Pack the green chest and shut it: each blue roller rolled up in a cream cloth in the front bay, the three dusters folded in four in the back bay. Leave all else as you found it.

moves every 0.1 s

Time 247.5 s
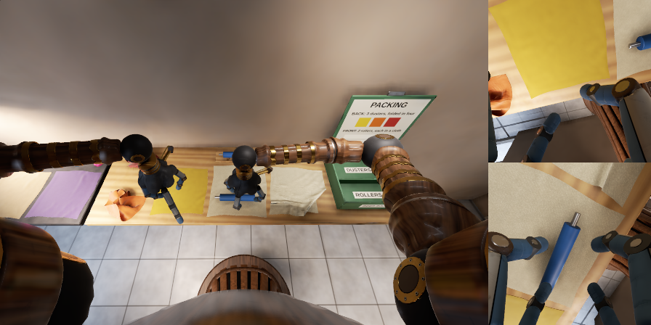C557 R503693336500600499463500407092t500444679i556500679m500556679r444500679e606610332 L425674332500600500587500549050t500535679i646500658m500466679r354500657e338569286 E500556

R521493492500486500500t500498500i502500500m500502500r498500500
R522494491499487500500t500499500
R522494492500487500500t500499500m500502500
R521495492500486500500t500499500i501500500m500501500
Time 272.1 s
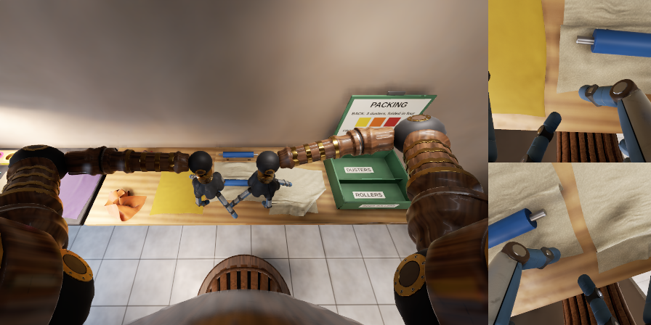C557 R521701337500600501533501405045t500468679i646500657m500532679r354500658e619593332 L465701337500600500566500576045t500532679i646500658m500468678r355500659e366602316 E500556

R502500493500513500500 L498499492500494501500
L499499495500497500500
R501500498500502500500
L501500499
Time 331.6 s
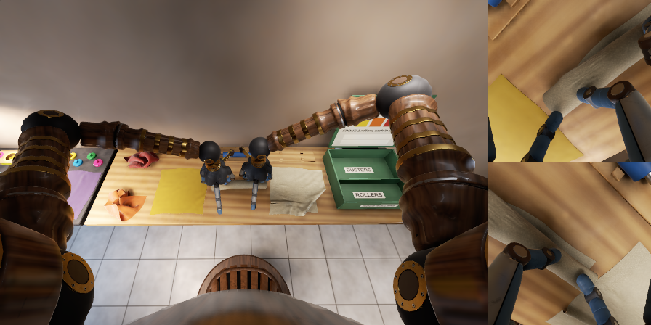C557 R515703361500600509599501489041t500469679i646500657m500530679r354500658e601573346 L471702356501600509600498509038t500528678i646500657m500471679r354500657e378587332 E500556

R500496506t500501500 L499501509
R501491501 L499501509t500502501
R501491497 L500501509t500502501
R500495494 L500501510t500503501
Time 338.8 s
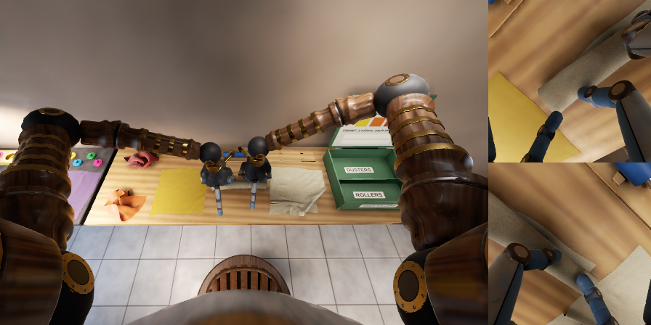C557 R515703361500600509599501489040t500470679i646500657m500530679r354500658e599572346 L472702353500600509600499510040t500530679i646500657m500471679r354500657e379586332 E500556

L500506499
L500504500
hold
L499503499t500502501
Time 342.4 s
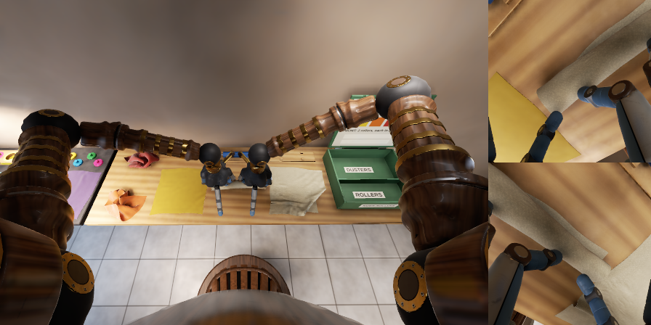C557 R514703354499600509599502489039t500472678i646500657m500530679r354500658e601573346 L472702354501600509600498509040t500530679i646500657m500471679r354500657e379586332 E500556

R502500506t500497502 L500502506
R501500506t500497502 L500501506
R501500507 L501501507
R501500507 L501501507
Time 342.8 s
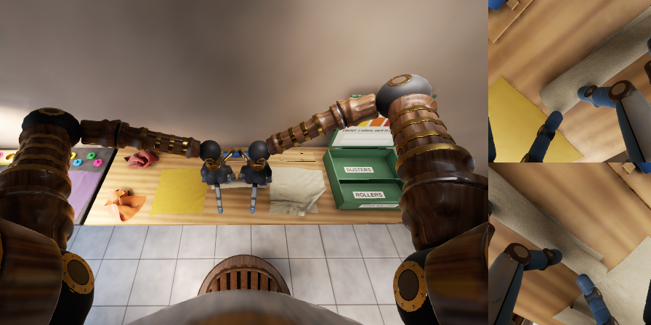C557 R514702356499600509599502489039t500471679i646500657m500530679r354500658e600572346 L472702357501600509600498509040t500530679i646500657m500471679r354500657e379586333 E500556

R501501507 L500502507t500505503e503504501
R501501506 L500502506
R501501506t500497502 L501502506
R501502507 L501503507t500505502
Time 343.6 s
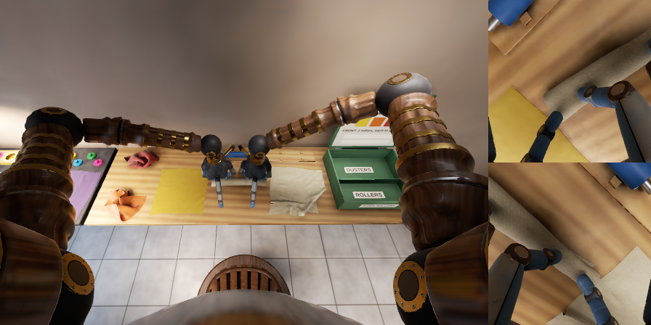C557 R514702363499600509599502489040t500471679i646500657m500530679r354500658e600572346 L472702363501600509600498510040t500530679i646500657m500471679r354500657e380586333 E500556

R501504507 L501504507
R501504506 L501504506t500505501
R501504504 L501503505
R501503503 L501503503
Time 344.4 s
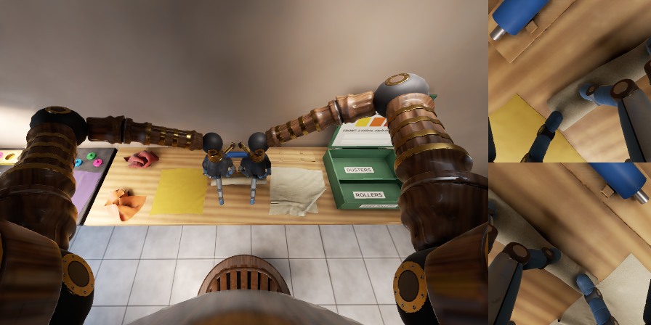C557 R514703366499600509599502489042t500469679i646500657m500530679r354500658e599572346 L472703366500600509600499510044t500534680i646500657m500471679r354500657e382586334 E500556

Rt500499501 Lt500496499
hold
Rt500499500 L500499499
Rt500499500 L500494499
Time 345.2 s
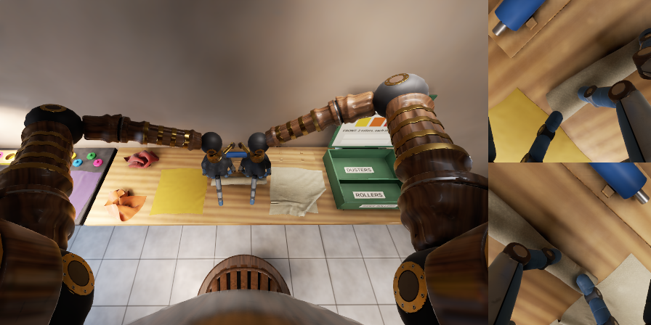C557 R514703366499600509599502489041t500470679i646500657m500530679r354500658e599572346 L472700363500600509600499510040t500530679i646500657m500471679r354500657e381585333 E500556

L500500483
L500502489
L501504495
Rt500499500 L501505499
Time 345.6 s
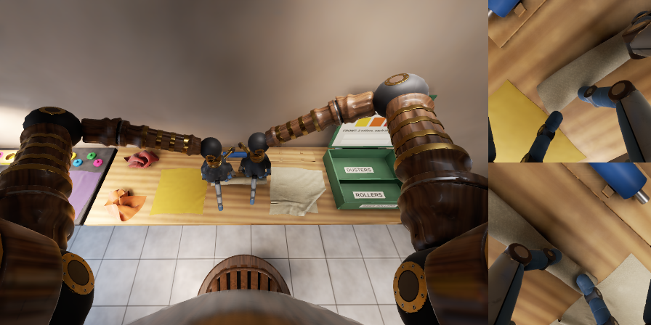C557 R514703367499600509599502489040t500470679i646500657m500530679r354500658e599572346 L472702359500600509600499510040t500530679i646500657m500471679r354500657e380586333 E500556

L501505500
hold
R500498499
R500493499
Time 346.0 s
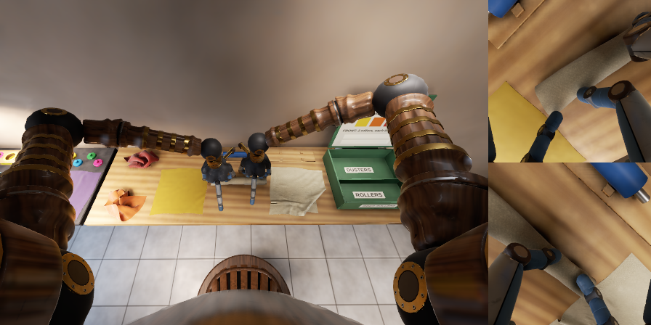C557 R514703366500600509599501489041t500469679i646500657m500530679r354500658e599572346 L472703359501600509600499509038t500528678i646500657m500471679r354500657e380586333 E500556

R500489498t500501499
R501492492
R501498486 Lt500502502
R500500483 Lt500503502
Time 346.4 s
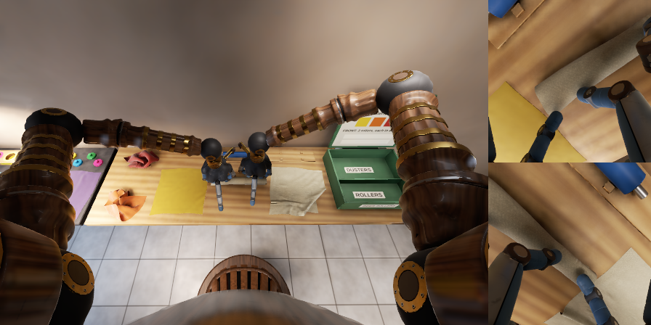C557 R515700363500600509599501489040t500471678i646500657m500530679r354500658e600570346 L472702359501600509600498509038t500528678i646500657m500471679r354500657e380586333 E500556

R500500484
R500502490
R501505497
R501505499 Lt500504502
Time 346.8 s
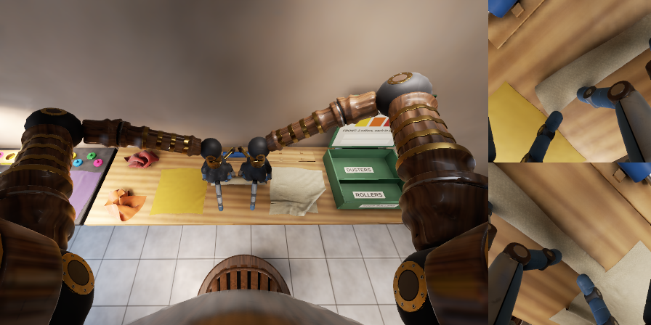C557 R515702359500600509599501489040t500471678i646500657m500530679r354500658e600572346 L472702359501600509600498509039t500528679i646500657m500471679r354500657e380586333 E500556

R500504499
R500503499t500499501
R501502500t500500501i499500501m500497499 Lt500504501
R501502502t500502499i495500504m500492497r503500502 L500502501t500504501
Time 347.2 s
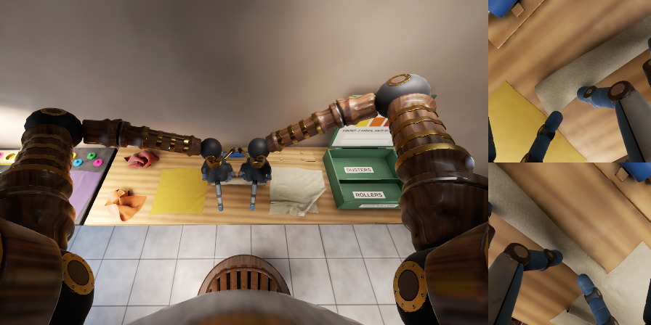C557 R514702359499600509599502489038t500472678i646500658m500530678r354500658e600572346 L472702359501600509600498509039t500529679i646500657m500471679r354500657e380586333 E500556

R501501503t500506498i492500506m500488495r507500506 L500501502t500504501
R502501505t500504498i492500506m500492496r510500508 L500501504
R502500507t500502499i492500506m500498499r508500506 L500501506
R501500507t500494503i506500496m500510504r490499491 L500500507
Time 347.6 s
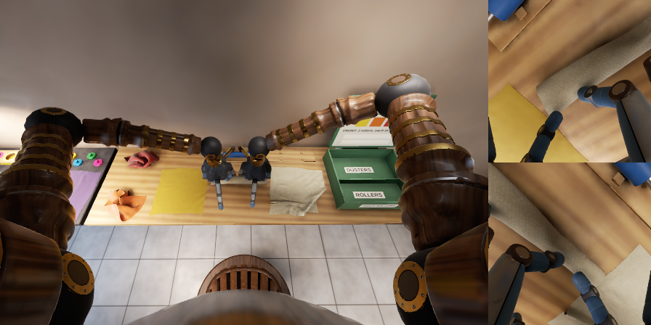C557 R514702361499600509599502489024t500476676i637500664m500520674r367501669e600572346 L472702361501600509600498509040t500530678i646500657m500471679r354500657e380586333 E500556

R501500507t500492504i509500493 L500501508
R501499508t500491504r485500487 L500501508t500503502
R500500509t500491504 L500501508
R500501509t500492504i504500497r495500496 L500502509
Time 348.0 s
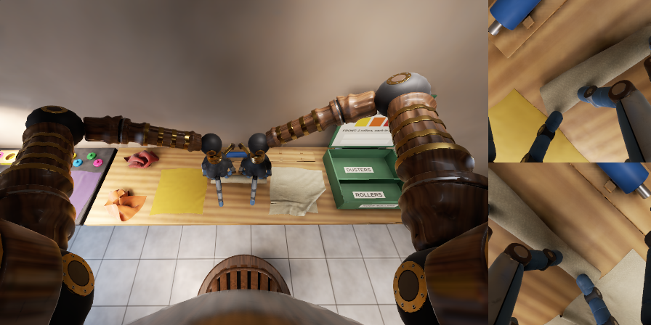C557 R515702365500600509599501489038t500472678i643500661m500529678r358500661e599572346 L472702365501600509600498510040t500530679i646500657m500471679r354500657e381585334 E500556

R500501508r495500496 L500502509
R500501508t500493503i503500497r495500496 L499502508t500504502
R499502507r498500498 L499503507
R499502506 L500503506
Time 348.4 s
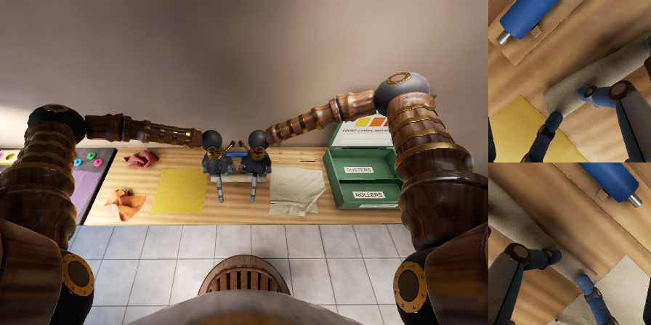C557 R515702369500600509599501489040t500470679i646500657m500530678r354500658e599572346 L472702369501600509600498510040t500530679i646500657m500471679r354500657e382585334 E500556

R499502505 L500503505
R499501504 L500503504
R499501502 L500503502
Rt500498501
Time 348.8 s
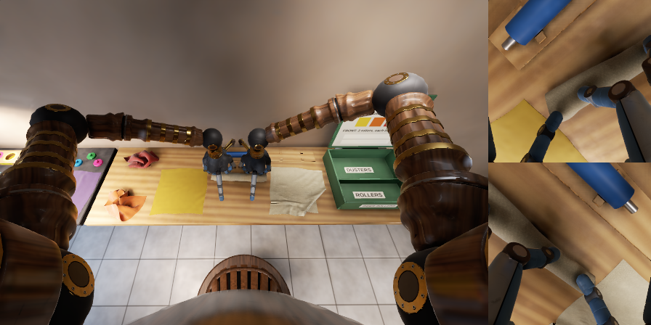C557 R515703371500600509599501489043t500467680i646500657m500530678r354500657e598572346 L472702371501600509600498510040t500530679i646500657m500471679r354500657e383585335 E500556

L500502499
R500500499t500499500
Rt500499500
Rt500500499
hold
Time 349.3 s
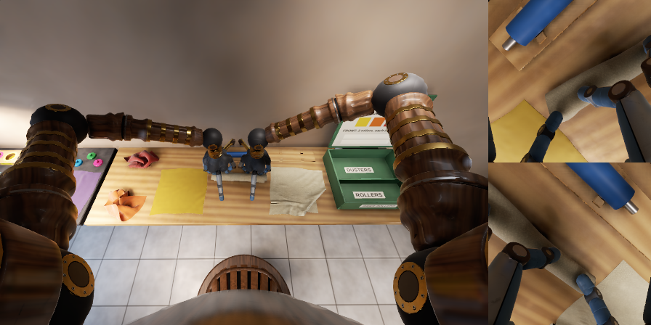C557 R515703371500600509599501489043t500468680i646500657m500530678r354500657e598572346 L472702371501600509600498510040t500530679i646500657m500471679r354500657e383585335 E500556

Rt500501500
hold
Rt500502500
hold
Rt500502499
R501498499t500502499 L500501499t500503501
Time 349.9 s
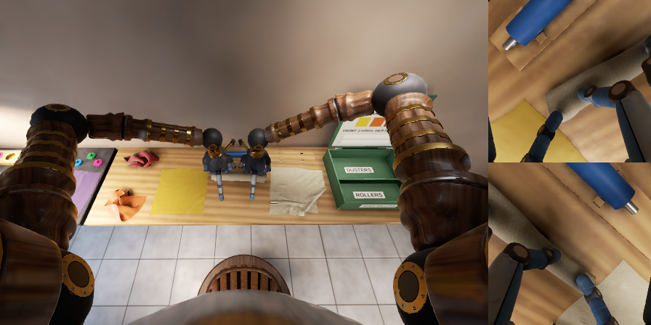C557 R515703371500600509599501489041t500469679i646500657m500530678r354500657e598572346 L472702371501600509600498510040t500530679i646500657m500471679r354500657e383585335 E500556

L500500499
R500497499 L500499498t500502501
R500496499 L501498498
R500494499 L501495499
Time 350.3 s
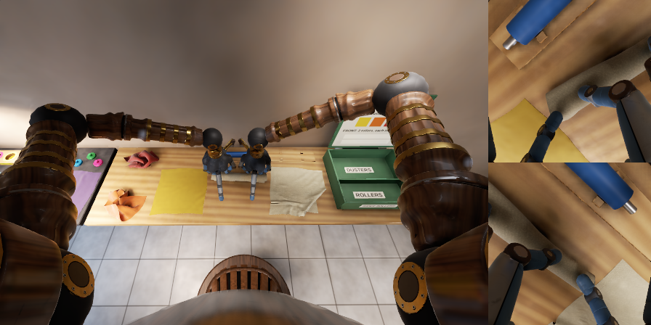C557 R515702371500600509599501489040t500470679i646500657m500530678r354500657e598571346 L472702371500600509600499510042t500531680i646500657m500471679r354500657e383585335 E500556

R500493499 L501493499
R500492499 L500491499t500498499
R500490498 L500490499
R499489498500504500500 L496489497499498500500
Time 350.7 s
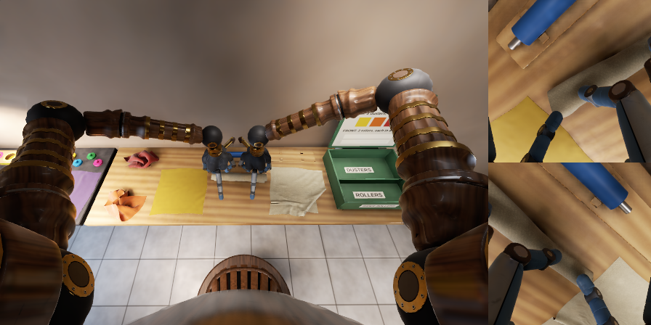C557 R515698371500600509599501489040t500470679i646500657m500530678r354500657e599569346 L472698371500600509600499510041t500531679i646500657m500471679r354500657e382582335 E500556

R498489498499509500500 L491488495498496500500
R496490496498511500500 L484486493498495500500
R495489494498511500500 L477485491498494500500
R493488493498511501500 L471484488498494500500
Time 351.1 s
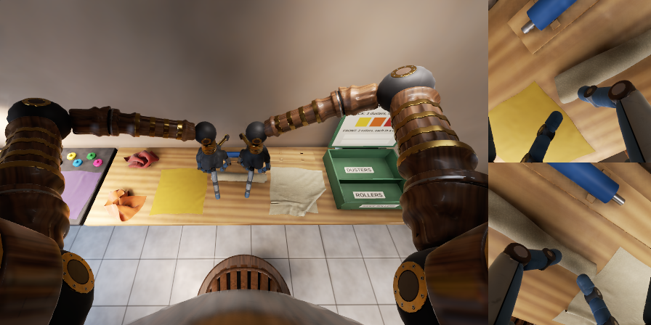C557 R513694370501600506597501474040t500470679i646500657m500530678r354500657e599568346 L465693368500600506599499517040t500530679i646500657m500471679r354500657e376578331 E500556

R492488492498511501500 L467483486498495500500
R491489491498511500500 L464484485498495500500
R491489491498510500500e492496503 L464485484498495500500
R492490492498510501500 L465485485498495500500
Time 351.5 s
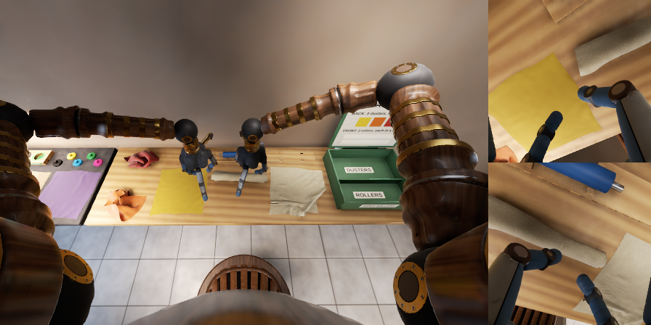C557 R509689366501600503591501458040t500470679i646500657m500530678r354500657e597566347 L450686362500600504597499525040t500530679i646500657m500471679r354500657e363571322 E500556

R493491493498511501500 L467487486497495500500e476490476
R494493494498511500500 L472489488497494500500
R495494494498510500500 L478491490498494500500
R498497496499507501500 L487494494
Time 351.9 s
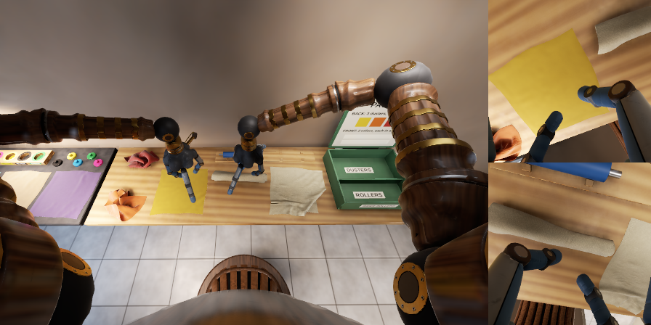C557 R506686364500600500583500444040t500470679i646500657m500530678r354500657e596566348 L437681357501600501594499533040t500530679i646500657m500471679r354500657e353567311 E500556

hold
R502500499500500500500
hold
hold
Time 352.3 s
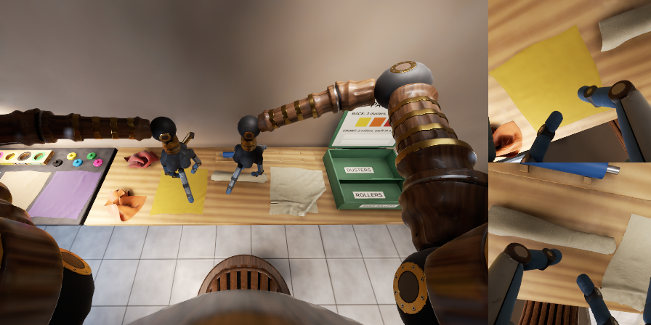C557 R506686364500600500581500442040t500470679i646500657m500530678r354500657e597566347 L436681357500600500594500533040t500530679i646500657m500471679r354500657e352566310 E500556

hold
Rt500497501i498500501m500503501r502500501
Rt500479506i491500507m500520506r509500507
R501499499t500453508i479500515m500547507r521500515
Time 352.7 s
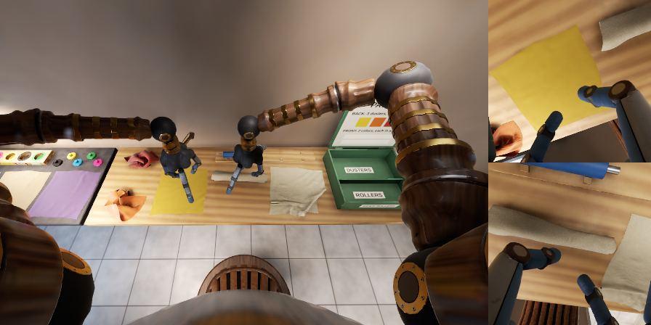C557 R506686364500600500582500442050t500465681i643500659m500535680r357500659e597566347 L436681357500600500594500533040t500530679i646500657m500471679r354500657e353566311 E500556

Rt500434501i470500518m500557503r530500518
Rt500448496i472500515m500559495r528500515
Rt500466493m500540493
Rt500484495
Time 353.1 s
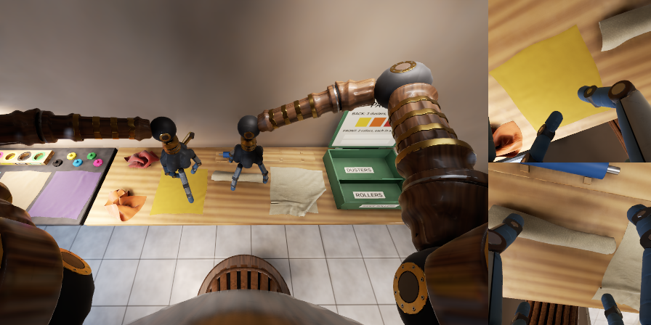C557 R506686364500600500582500442184t500398682i612500678m500601682r388500678e597566347 L436681357500600500594500533040t500530679i646500657m500471679r354500657e353566311 E500556

Rt500491497
hold
hold
R500500500500501500500t500504500i497500500m500498499r503500500
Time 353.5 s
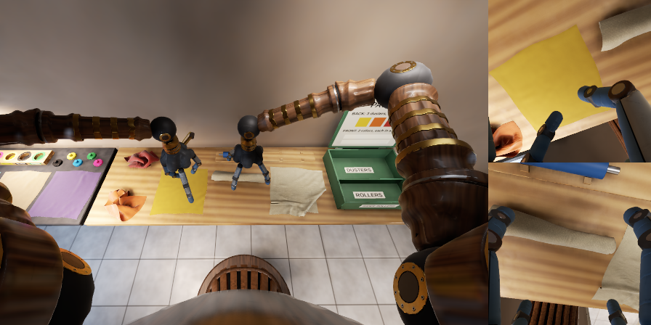C557 R506686364500600500582500442195t500389679i610500679m500609679r390500679e597566347 L436681357500600500594500533040t500530679i646500657m500471679r354500657e353566311 E500556

R499500500t500505500
R498499500500502500500t500506500i495500500m500496500r505500500
R497499500t500502501i496500501m500496501r504500501
R497500500500502500500t500508503i486500504m500486504r513500504
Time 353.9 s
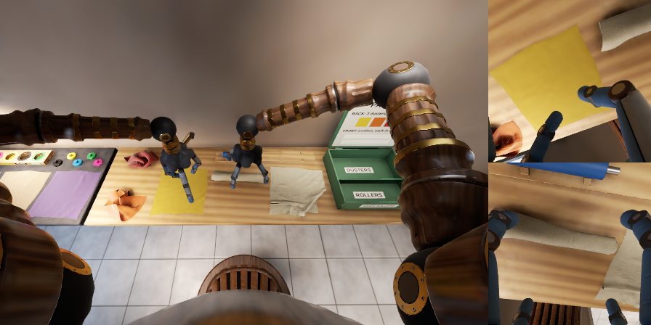C557 R505686364500600500580500440191t500395679i605500679m500605679r395500679e595566348 L436681357500600500594500533040t500530679i646500657m500471679r354500657e353566311 E500556

R497500500500502500500t500503500i496500500m500495500r504500500
R496500500500502501500i498500499
R496500500500502501500t500502498i502500498m500501498r498500498
R497500501500502500500t500502499i499500499m500498499r501500499
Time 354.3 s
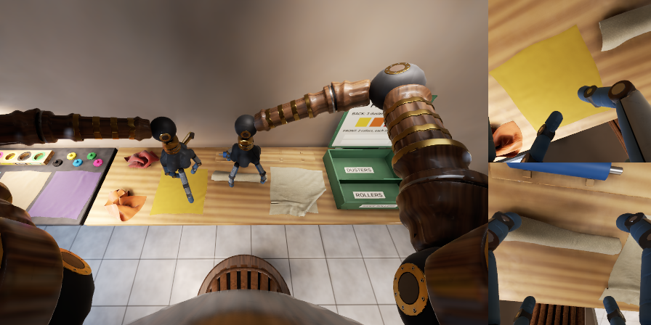C557 R503686365500600500578500438180t500399679i599500679m500599679r400500680e594567348 L436681357500600500594500533040t500530679i646500657m500471679r354500657e353566311 E500556

R497500501501502500500t500505499i497500499m500496499r503500499
R496501501501502500500t500505500i496500500m500496500r504500500
R496501501500502500500i496500500m500495500r506500500
R497500501500502500500t500503500i495500500m500495500
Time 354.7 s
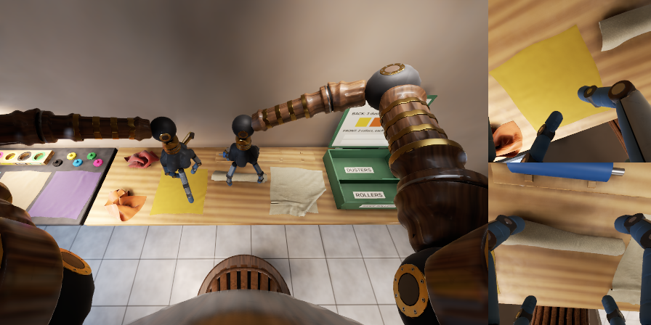C557 R501687366500600500576500435169t500405679i595500679m500594679r404500679e592568349 L436681357500600500594500533040t500530679i646500657m500471679r354500657e353566311 E500556

R497501500500502500500t500505500i493500500m500495500r506500500
R496501500t500508500i496500500m500495500
R496501501500502500500t500509500i495500500m500495500r504500500
R496501501t500507500i495500500m500495500r504500500
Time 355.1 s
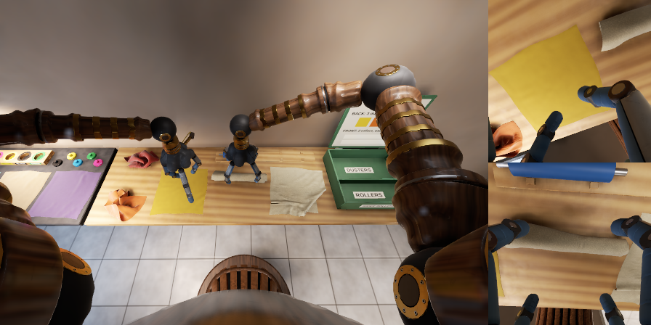C557 R499687367500600500574500433155t500413679i590500679m500588679r410500679e590569349 L436681357500600500594500533040t500530679i646500657m500471679r354500657e353566311 E500556

R497502501500502501500t500502500m500495500r507500500
R497502500501502501500t500504500i495500500m500495500r504500500
R497502500501502500500t500502500i495500500m500495500r506500500
R497502500500502500500t500507500i495500500m500495500r505500500
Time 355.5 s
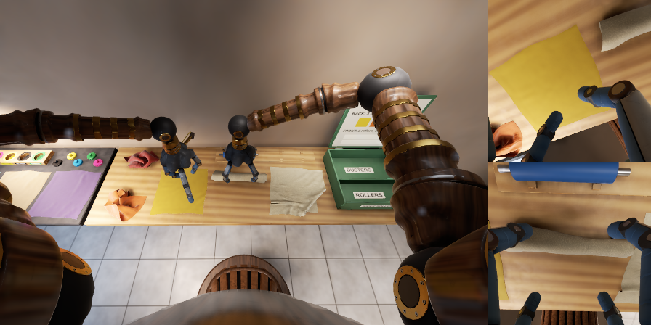C557 R497689367500600500572500431144t500418679i583500679m500582679r416500679e588570349 L436681357500600500594500533040t500530679i646500657m500471679r354500657e353566311 E500556

R497502501500502500500t500503500i495500500m500495500r507500500
R497502501500502500500t500507500i495500500m500495500
R497502500t500502500i495500500m500495500r505500500
R498502500500502500500t500507500i495500500m500495500r505500500
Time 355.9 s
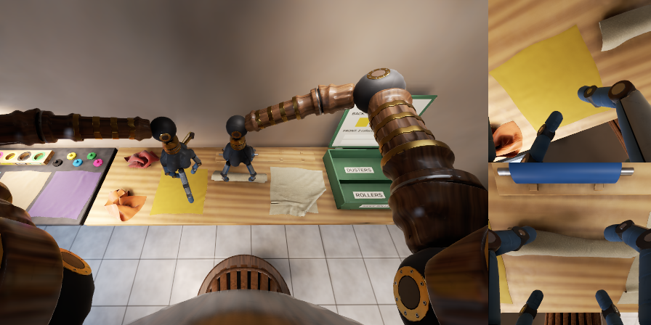C557 R495690368500600500570500429133t500424679i578500679m500576679r423500679e587571350 L436681357500600500594500533040t500530679i646500657m500471679r354500657e353566311 E500556

R499502500t500507500i495500500m500495500r505500500
R499503500500502500500t500504500i495500500m500495500r505500500
R499503500t500504500i495500500m500495500r505500500
R499503499501502500500t500505500i495500500m500495500r505500500
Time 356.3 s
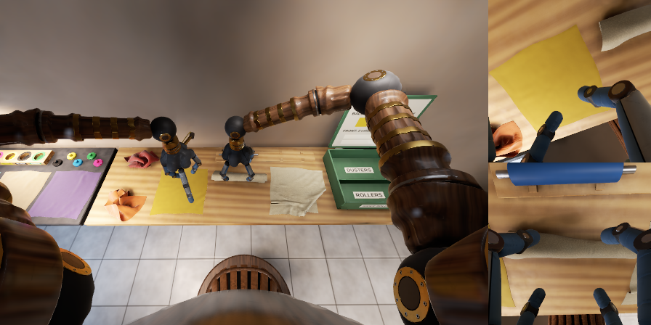C557 R494691368500600500568499427121t500430679i572500679m500571679r428500679e585573350 L436681357500600500594500533040t500530679i646500657m500471679r354500657e353566311 E500556

R499503499501502501500i495500500m500495500r505500500
R499503499500502501500t500505500i495500500m500495500r505500500
R500504500500502500500t500505500i495500500m500495500r505500500
R501507499t500505500i495500500m500495500r505500500
